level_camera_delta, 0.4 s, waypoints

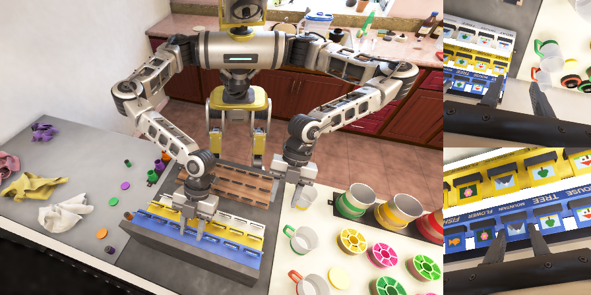R -102 571 180, -18 84 -52, 95 0 -33, 38. L 155 528 252, -16 87 -47, 95 0 -32, 46. Base. Camera 714, -2 76 65, 100 3 0

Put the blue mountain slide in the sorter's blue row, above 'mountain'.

R500501500500500500515 L500500500 B500500500
